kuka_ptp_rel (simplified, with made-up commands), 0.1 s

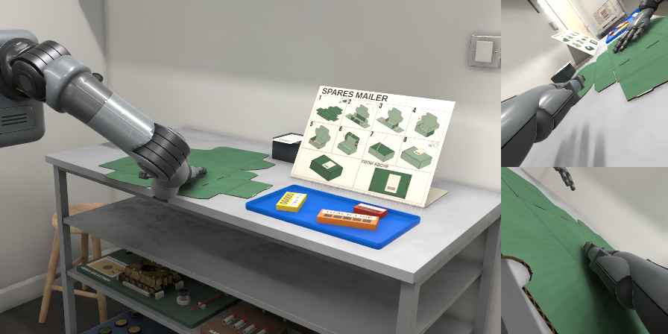R joints 23 59 -64 102 -17 -21 77, 557 -134 754, 32 15 -94, 81 47 35, 30, tips 58 103 74, 33 144 95, 6 155 99, -22 144 96. L joints 44 39 -18 52 99 -71 -74, 686 269 826, 13 -30 -95, -38 86 -33, 27, tips 58 -103 74, 33 -141 100, 6 -153 102, -22 -144 97. Torso joints 621. Base. Camera -569 -1278 1307, 75 60 -28, 63 -78 2

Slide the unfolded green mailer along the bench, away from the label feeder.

R: PTP_REL {A1 -5.15, A2 -2.15, A3 3.92, A4 0.61, A5 -5.81, A6 0.28, A7 1.01}
R: GRIP(25.9)
R: SET_index({index_x 0.0, index_y -1.2, index_z 0.1})
R: SET_middle({middle_x 0.0, middle_y -1.0, middle_z 1.4})
L: PTP_REL {A1 -0.31, A2 0.19, A3 0.06, A4 0.60, A5 0.04, A6 0.06, A7 0.23}
